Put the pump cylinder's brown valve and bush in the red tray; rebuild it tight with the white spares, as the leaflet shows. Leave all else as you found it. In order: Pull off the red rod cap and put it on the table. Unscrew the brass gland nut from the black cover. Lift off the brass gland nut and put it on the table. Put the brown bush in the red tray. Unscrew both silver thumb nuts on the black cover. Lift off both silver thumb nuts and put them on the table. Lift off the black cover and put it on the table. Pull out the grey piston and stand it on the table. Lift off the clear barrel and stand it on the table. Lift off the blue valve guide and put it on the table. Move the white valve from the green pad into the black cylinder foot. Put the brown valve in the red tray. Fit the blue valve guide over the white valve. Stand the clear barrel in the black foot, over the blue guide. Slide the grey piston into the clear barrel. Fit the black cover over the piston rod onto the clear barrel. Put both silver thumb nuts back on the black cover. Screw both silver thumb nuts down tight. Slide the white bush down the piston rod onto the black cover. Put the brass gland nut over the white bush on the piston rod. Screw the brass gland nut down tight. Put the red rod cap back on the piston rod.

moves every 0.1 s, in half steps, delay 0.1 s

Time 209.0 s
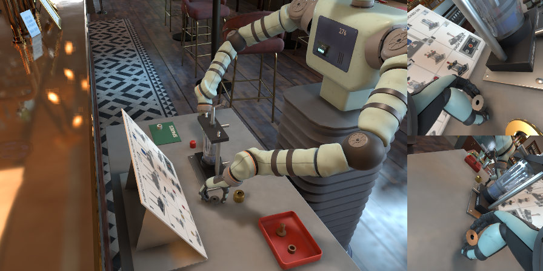C535 R507685509500600500496500400035t513516605i520564605m506564605e538606588 L512685429500600500598500479036t513485604i520436605m506436606e594608394

Rt499504500i500495500m500495500 Lt500496500i500505500m500506500
Rt500504500i500495500m500495500 Lt500496500i500505500m500506500
Rt500499500i500495500m500495500 Lt500501500i500505500m500501499
Rt500504499i499498499m500498499 Li500505500
Rt501512497i499496499m500496498 Lt500495499i500501500m500504499
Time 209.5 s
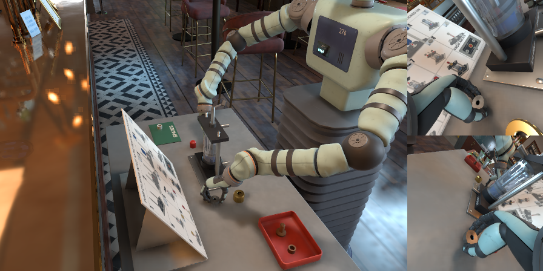C535 R507685509500600500496500400025t513520605i521558606m506558606e538606588 L512685429500600500598500479026t513481605i520443605m506443606e594608394

Rt502521494i499494498m499494497 Lt501486497i499503499m499507498
Ri499492498m499493497
Ri499491498m500491497 Lt501486497i499504499m500507498
Ri498490498 Lt501486497i499506499
Rm500491497 Li499506498
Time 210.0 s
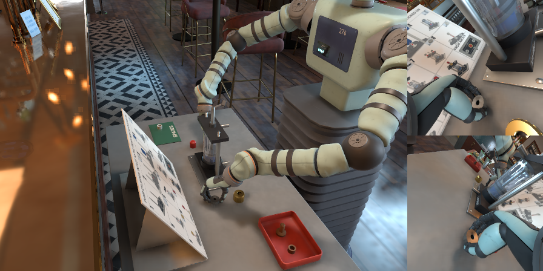C535 R507685509500600500496500400022t513523604i520558605m505557605e538606588 L512685429500600500598500479023t513479604i520444605m505444605e594608394

Lm500508497
R500494500502498499500 L503496501
R500488500502496499500 L503490501
R503478501500494500500 L503480501500498500500
R503462501500490500500 L503464501501494502500
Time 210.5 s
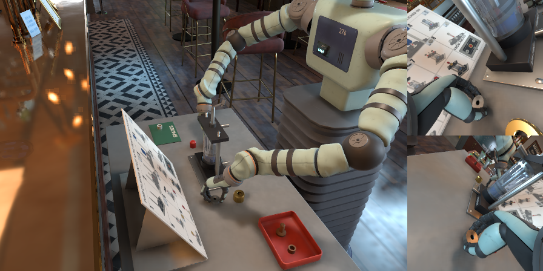C535 R506684509500600500498501400022t513522604i520557606m505557605e538606588 L512684429500600500598500479023t513479605i520444605m506444605e594608394

R503444501500482500500 L503448501500490500500
R503426501500474500500 L501430502500486500500
R502410499500468500500 L501416502500482500500t501484496m499509497
R502400496500462500500 L502406503500478500500t501482495i499507498m499510496
R502392496500456500500 L502400508500476500500t501481494i499508498
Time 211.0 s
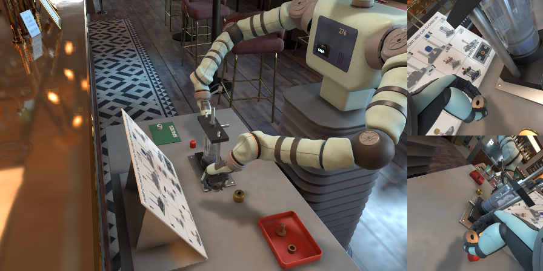C535 R506668509500600500517500401022t513522604i520557606m505557605e534598590 L512669429500600500600500490023t513479605i520444605m506444605e596603389

R501390490501452497500 L503398517500472500500e482462492
R501394478501446497500 L505400525499468498500m500510496e470462501
R499400463500438500500 L505404536499462498500e458470515
R498410450500432500500 L506412550500460500500e448472526
R498422438502428499500t500518494i499490497 L507420556500460500500
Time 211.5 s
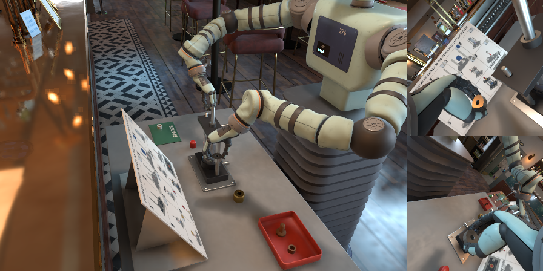C535 R506640504499600500561500421022t513522604i520557606m505557605e527585583 L513642434499600500598501520022t513479604i520444605m505444605e591594388

R497436432502426499500 L508432560501458497500
R499458431500430500500 L508450558501460497500
R501478439500438500500 L509468550499464498500
R501490455501450502500 L507484540497472499500
R502500468501462502500 L506496529498480501500
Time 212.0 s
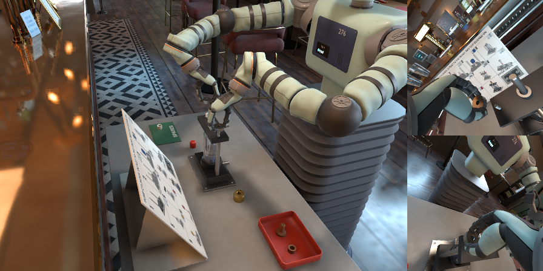C535 R505626487501600500597499475022t511522604i520557605m505557605e521577551 L514627449500600500584500554022t513479604i520444605m505444605e576587399

R503508482501474502500 L504504519500486500500
R502510492501486502500t503518495 L503508510500492500500
R503508498500494500500 L503508505499496498500
R503506501 L501506502
R503504501 L501502502
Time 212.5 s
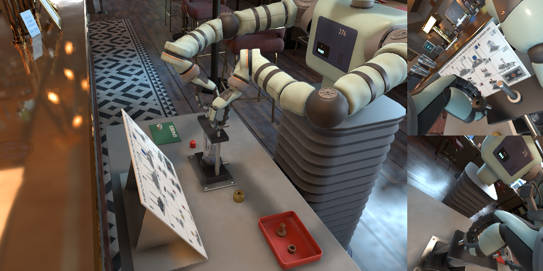C535 R505628482500600500600500496022t511522604i520557605m505557605e523577538 L515629453500600499577500564022t513479604i520444605m505444605e572587405

R504502502 L504500502
hold
L503498501
R503496501
hold
Lt500482495m500511496
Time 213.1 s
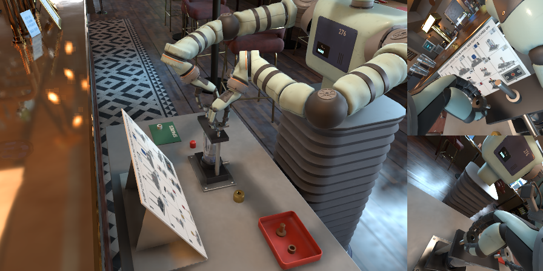C535 R505630482500600500600500496022t511522604i520557605m505557605e524578538 L514630453500600499577500564022t513479604i520444605m505444605e572587405

L503496501501500502500
hold
hold
Rt504519494
hold
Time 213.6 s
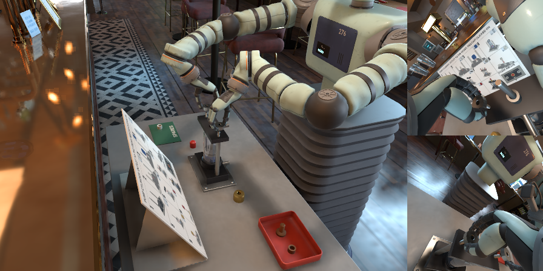C535 R505630482500600500600500496022t512522604i520557605m505557605e524578538 L514630453500600500577500564022t512479604i520444605m506444605e572587405

hold
R504498502
hold
hold
hold
R503502501 L501504502
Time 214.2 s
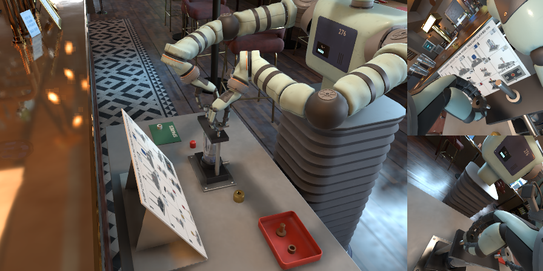C535 R505630483500600500600500496022t513522604i520557605m505557605e524578538 L514630453500600500577500564022t512479604i520444605m506444605e572587405

R501508502 L500512500
R501510502t501518494 L502514499
R503510501 L503514501
R503510501 L504514502
R504510502 L504514502
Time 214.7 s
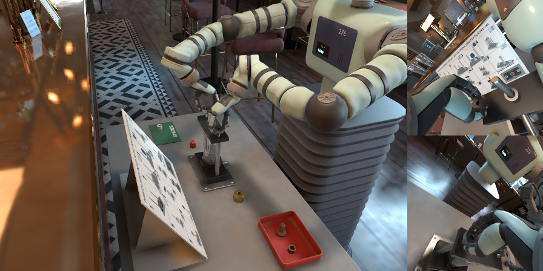C535 R505633482500600500600500496022t513522604i520557605m505557605e524580538 L514633453500600500577500564022t512479604i520444605m506444605e573590405

R504510502
R503508501 L501500502
R504504502
hold
hold
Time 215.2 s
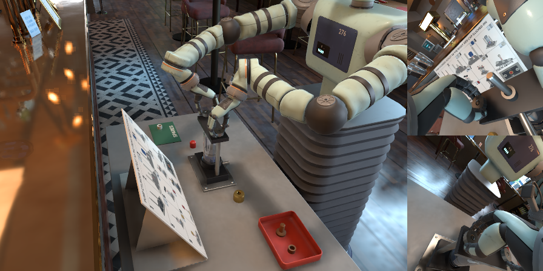C535 R505636482500600500600500496022t512522604i520557605m505557605e524582537 L514636453500600500577500564022t512479604i520444605m506444605e573591405

R502498503501544502500 L503498501500544500500
R502498503501588502500 L503498501500588500500
R502498503498602501500 L504498502500602500500t502481494i499507498m499511495
R501498502498604501500 L503498501500606500500
R501498502498604501500 L503498501500606500500
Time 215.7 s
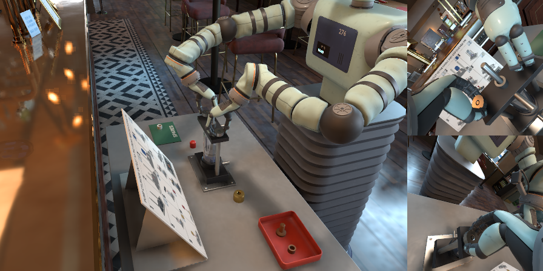C535 R505636482499600501585501447022t511522604i520556605m505557605e522584553 L514636453500600500598500518022t512479604i520444605m506444605e581592396

R501498502497606499500 L503498501501606502500
R501498502497606499500 L503498501503604501500
R502498503498604501500 L502498499503604501500
R502498503498602501500e504476535 L500498500502604499500
R504498502497602499500 L500498500502604499500
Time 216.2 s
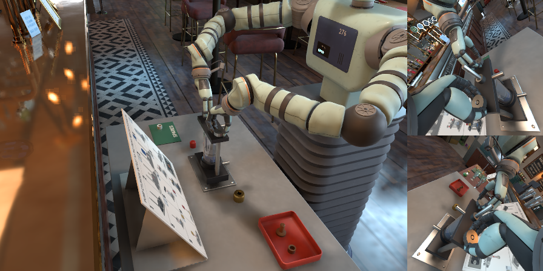C535 R505636483500600502502502400022t512522604i521557605m505557605e523581574 L514636453500600499568499427022t513478604i520444605m505444605e586588390

R503498501497604499500 L501498502502604499500
R501498502498606501500t504518495 L501498502500604500500t499483495
R501498502499606503500 L501498502500604500500
R502498499501604502500 L501498502500604500500
R502498499501604502500 L501498502498606501500
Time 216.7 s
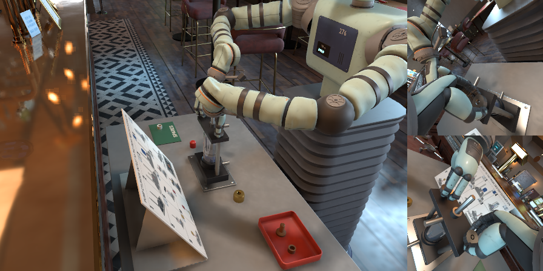C535 R505636483501600500417501444022t513522604i521557605m505557605e523581570 L514636453500600501476501403022t514479604i520444605m505444605e573589404

R500498500501598502500e493490414 L501496502498598501500
R501496502501560502500 L501496502497560499500
hold
R502498499501504502500
hold
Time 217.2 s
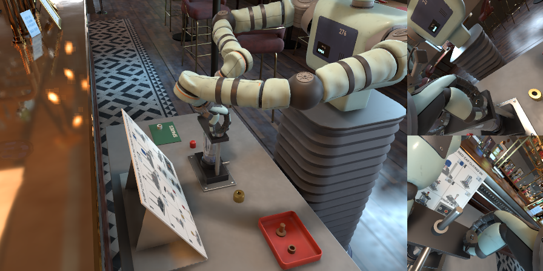C535 R505636483500600500400500506022t513521604i520556605m505556605e521580555 L514636453500600501421501438022t514479604i520443605m505444605e563584422

hold
R501498502502498499500t502515496i499493498m500495498 Lt498487496i499506498m500508497
Rt501505499i499498499m500498499 Lt499496499i500502499m500503499
R501498502500498500500t500499500i500501500m500501500 L501498502498498501500t500501500i500499500m500499500
R501498502500490500500t500499500i500501500m500501500 L501498502498488501500t500501500i500499500m500499500
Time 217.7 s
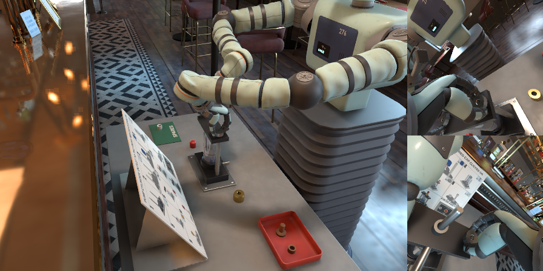C535 R505636483500600500400500506023t513521604i520557605m505557605e521580555 L514636453500600501421501438023t514479604i520443605m505444605e563584422

R501498502500454500500t500498500i500502500m500502500 L503496501500452500500t500502500i500498500m500499500
R503498501500416500500t500498500i500502500m500503500 L503498501500416500500t500502500i500498500m500498500
R503496501500400500500t500495500i500506500m500506500 L504498500500400500500t500505500i500495500m500494500
R503496501498396501500t500495500 L504496500500398500500t499506500m500494500
R503496501497396499500 L503496498500396500500t499504500
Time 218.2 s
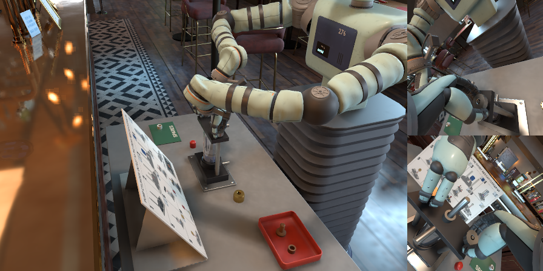C535 R505636483501600501411501454030t513517605i520560605m505561605e522582567 L514636453500600500465499407030t514483604i520439605m505440605e571588407

R502496503499396498500t500498500 L503496498503396501500i500498500e557500432
R499496503497396499500m500501500 L502496499503396501500t499500500m500499500
R498496501497396499500 L503498501501396502500
R497496499497398499500 L503498501501396502500
R500496500497398499500 L504496502503398501500
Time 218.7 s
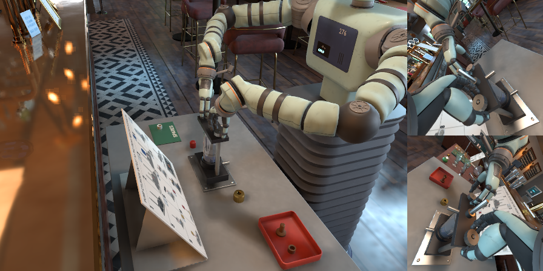C535 R505636483500600502489502401038t513514605i520564605m505564605e523579575 L514636453500600499558499419038t513486604i520435605m505436605e584587390

R503496501499396498500 L504496502501398502500e497512506
R504496500499396498500 L503496501499396503500
R503496498499396498500 L501496502499396503500
R503496498500396500500 L501496502499394503500
R503496501501398502500 L501496502498394501500
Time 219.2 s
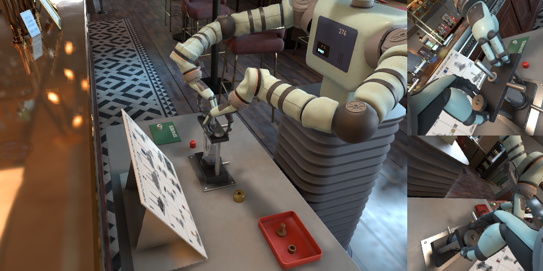C535 R505636483500600500577500436038t513513605i520564605m505565605e522585557 L514636453501600500600499503038t513486604i520435605m505436605e582588393

R503496501503404501500 L501494502498404501500
R503496501503440501500 L501494502497440502500
Re508502470
R504496502502496503500
hold
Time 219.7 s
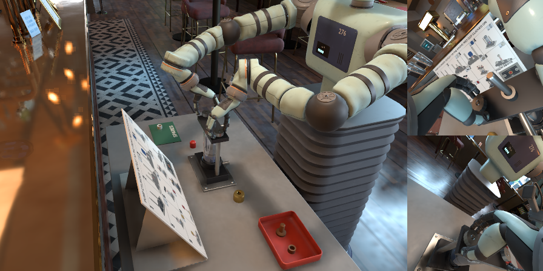C535 R504636482500600499600500496038t513513605i520564605m505565605e525583537 L514636453500600500577500564038t513486604i520435605m505436605e573589405

hold
R503498501502502499500t500503500i500498500m500498500 Lt500497500i500503500m500502500
Rt500506500i500495500m500496500 L503498501t500495500i500505500m500505500
Rm500496500 Lt500495500
R505496501t500505500i500496500m500496500 L504496500t500496500i500505500m500505500
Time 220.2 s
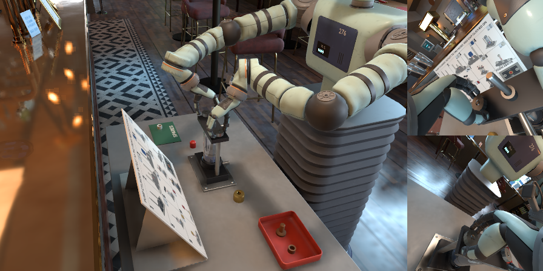C535 R505636482500600500600500496034t513516605i520562605m505563605e525583537 L514636453500600500577500564034t513484604i520438605m505438605e573589405

R505496501500502500500t500505500i500496500m500496500 Lt500496500i500505500m500505500
Ri500496500m500496500 L503496501500502500500t500496500i500505500m500505500
R504498502500502500500t500499500i500496500m500496500 Lt500496500i499500500m500499500
Ri499501500m500498500 L503498501500502500500t500494499i499503499m500502499
R503496501500502500500t501509498i499498499m500498499 L504498502500504500500t501487497i499506499m500506498
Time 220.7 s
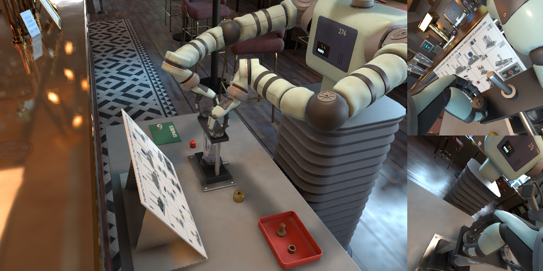C535 R505636482500600500600500495025t513519605i521557605m505557605e525583537 L514636453500600500578500563025t513480605i520443606m505442605e573589404

R501496502500512500500t501517496i499495499m500496498 L501498502500512500500t501482494i499510497m500510496
R501498502500546500500i499494499 L501498502500546500500t501483495
R504498502500582500500i499493498m500495498 L503498501500582500500t501482494i499510497m500510497e541500448
R504496502498600501500t502514496m500494498 L503496501500598500500
R504496502498604501500t503516495i499492498 L504496502500604500500
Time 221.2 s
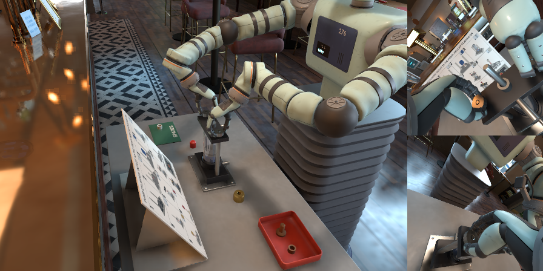C535 R505636482500600501592500462023t512521604i520557605m505557605e523585548 L514636453501600500594500533022t513479604i520444605m506444605e578589398

R503498501498602501500t503518495i499491498m500493498 L503498501503604501500
R501496502498602501500t503519495m500492498 L503498501503604501500
R501496502497604499500t503519494 L503496501503604501500
R503498501497602499500m500492497 L503498501503602501500
R504498502498600501500 L503498501500602500500
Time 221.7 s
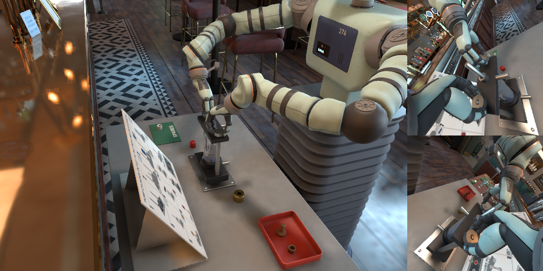C535 R505636482500600501518501402022t513522604i521557605m505557605e524586572 L514636453500600499580499439022t512478604i521444605m506443605e586585389

R504498502498602501500 L502496499500602500500
R504498500500602500500 L503496501502602499500
R503498501500602500500 L503498501502604499500
R502498499498602501500 L503498501500604500500
R502498499501604502500 L504496502498602501500t503482495m499510496
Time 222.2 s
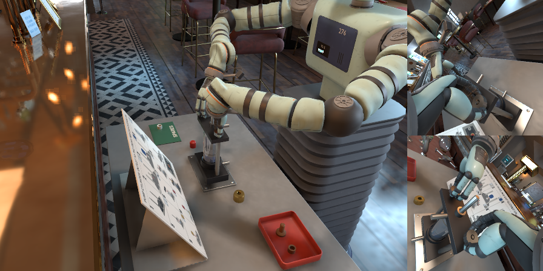C535 R505636483501600500429501429022t512523604i521557605m505557605e524583574 L514636453500600501495501400022t513478604i521444605m506443605e576588400

R502496499503604501500 L504498502498602501500
R502496499503596501500 L503498501498596501500
R502496499502560503500 L503496501498560501500
hold
L503496501496504500500
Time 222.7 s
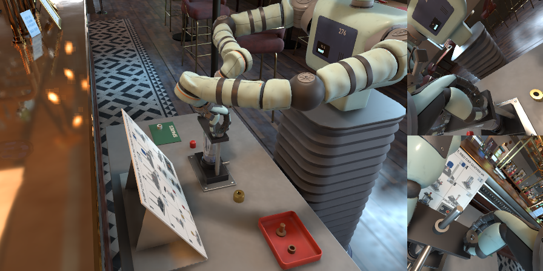C535 R505636482501600498400501506022t512522604i521557605m505557605e522585556 L514636453500600502422501437022t515479604i521444605m505445605e563584421

R503496501503500501500
Lt499481494m500508497
Rt504518494i498490497
hold
hold
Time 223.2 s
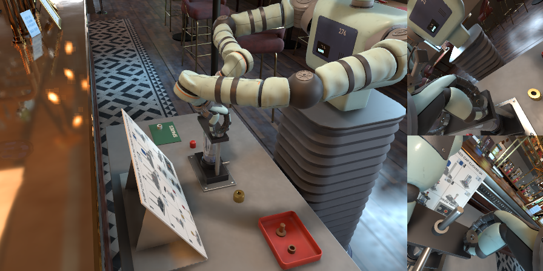C535 R505636482500600500400500507022t512522604i521557605m505557605e522584556 L514636453500600500421500439022t514479604i521444605m505444605e563584422

L504496500
hold
hold
Rt502514496i498492498m500494498 L504496500500498500500t500486496i499507498m500506497
R502496499500498500500t501505499i499497499m500498499 Lt500495499i499502499m500502499
